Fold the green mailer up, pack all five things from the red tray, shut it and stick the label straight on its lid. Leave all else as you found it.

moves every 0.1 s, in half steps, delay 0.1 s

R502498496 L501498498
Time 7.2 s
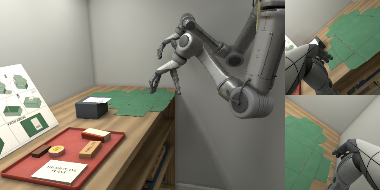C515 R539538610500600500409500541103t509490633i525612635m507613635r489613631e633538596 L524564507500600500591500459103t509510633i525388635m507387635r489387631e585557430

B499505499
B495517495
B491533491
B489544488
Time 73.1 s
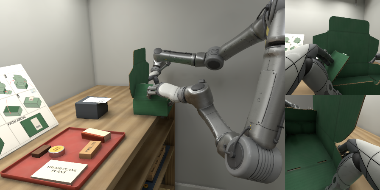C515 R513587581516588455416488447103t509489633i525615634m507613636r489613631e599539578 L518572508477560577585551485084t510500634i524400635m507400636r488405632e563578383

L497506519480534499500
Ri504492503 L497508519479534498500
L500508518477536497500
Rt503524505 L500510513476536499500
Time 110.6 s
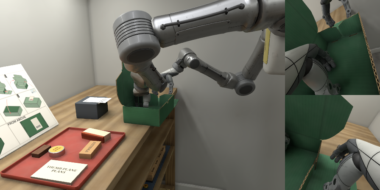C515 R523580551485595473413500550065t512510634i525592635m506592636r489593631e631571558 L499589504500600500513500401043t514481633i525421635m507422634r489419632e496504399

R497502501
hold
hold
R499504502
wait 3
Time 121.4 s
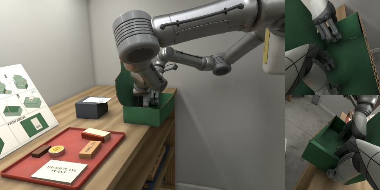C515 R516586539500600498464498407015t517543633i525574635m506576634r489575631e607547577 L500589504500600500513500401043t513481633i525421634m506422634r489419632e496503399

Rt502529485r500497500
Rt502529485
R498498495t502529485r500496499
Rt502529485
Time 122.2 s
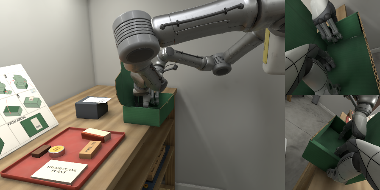C515 R516586539500600498464498407013t518544633i525573634m506574634r489573630e607547577 L500589504500600500513500401043t513481633i525421634m506422634r489419632e496503399

R498498495t501528486
Rt501528486
Rt501528486
R499498497t501530485i498486496m500496499
Rt501530486
Rt501529486i498485496
Rt501529486m500496499r500496499
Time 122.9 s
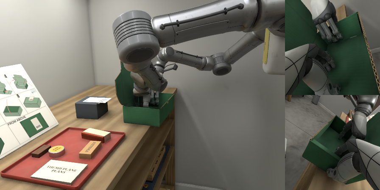C515 R516586540500600498464498407012t518545633i525573635m506574634r489573630e607547577 L500589504500600500513500401043t513481633i525421634m506422634r489419632e496503399

Rt501528486
Rt500528486
Rt500529486i499486496m500496500r500497499
Rt500529486
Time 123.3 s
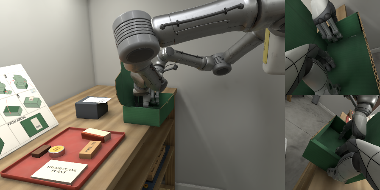C515 R516586540500600498464498407009t518546633i524571635m506572633r489572630e607547577 L500589504500600500513500401043t513481633i525421634m506422634r489419632e496503399

Rt500529485m500497499
R497502492505498498500t500529485m500497499r500498500
R496504489511498496500t500529485i498488496m500496498
R497508487513500495500t500528486
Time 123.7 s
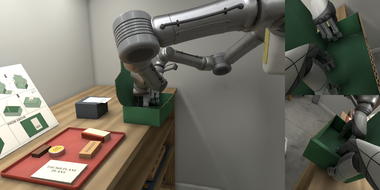C515 R516586540500600500464500407004t518548633i525568634m506570633r489570630e607547577 L500589505500600500513500401043t513481633i525422634m506422634r489419632e496503398

R496512489514500494500t499528486
R496516489516500495500t499528486r500498500
R496520489516500495500t499528486
R498524490515500492500t503530484i499487495
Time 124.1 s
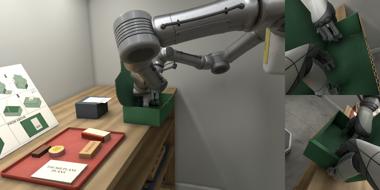C515 R516587540503599511464511407004t518548633i524568634m507569633r489569630e604545577 L500589504500600500513500401043t513481633i525421634m506422634r489419632e496503399

R497526492515500492500t504530484
R497526492515500492500t504531484r499498500
R497528492514498494500t504531484i498488497
R498526495509498495500t504531484
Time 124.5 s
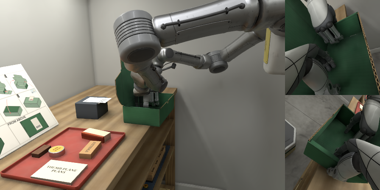C515 R516588540508597521464523409004t518547633i525566633m507568632r489568630e600544575 L500589504500600501513501401043t514481633i525421635m507422634r489419632e496504399

Rt504531484r500498500
Rt504532483
Rt504532483
R499516497t504532483 L502538492
R500510496t504532483r500499500 L500512491500500500500
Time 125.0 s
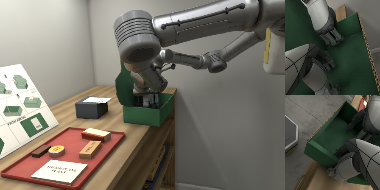C515 R516589539509596525465526410004t518546634i524566633m507567632r488567630e599543575 L500589504500600501513501401043t514481633i525421635m507422634r489419632e496504399

R500504496t504532483 L497480492500504500500
R500502496t504532483 L495436493499506502500t500495500
Rt504531484i499488496r500499500 L496398494499508502500t499507502i501497501m500498501
Rt504531484 L498398490500506500500
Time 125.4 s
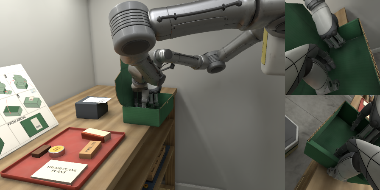C515 R515589539510596525466526410004t518547633i524567633m507568632r488567631e599543575 L498581503500600500510500400031t515471633i524424635m507422635r489419632e495498397

Rt504531484 L500430491
Rt504530484i499486495m500497499 Li500499500m500499500
Rt503530484
Rt503530484 L500500500
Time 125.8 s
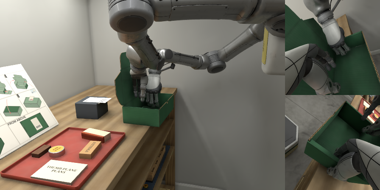C515 R516588539509596525466526410004t518547633i525567633m507569633r488568631e599543575 L498569502500600501508501400042t514478634i525420636m507420635r489419632e495485395

Rt503530484
Rt503530484
R503498499500500500500t503530484 L503498499
Rt503530484
Rt503530484
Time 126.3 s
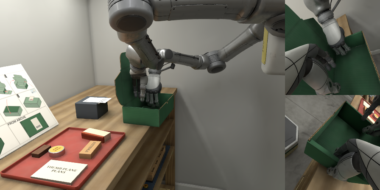C515 R516588539510597524466526410004t518547633i525567633m507569633r488568631e599543575 L498569502500600500508500400042t514479634i525420636m507420635r489419632e495484395

Rt503530484
Rt503530484
Rt504530484
R503502499503500499500t504529484 L502492496
R504502502504500500500t504529484 L501480494500502500500
R500502518t504529485 L500468491
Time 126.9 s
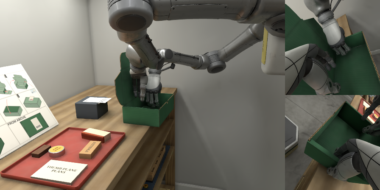C515 R516588539510596525466527410004t518547633i525567633m507569633r488568631e599543575 L498568502500600500508500400042t514479634i525420636m507420635r489419632e495483395

R495502538503498499500t504529485i498486495 L498464490
R492502556501496498500t504529485 L499476493
R489502568500496500500t504529485r501496499
R485502575502496501500t504529485
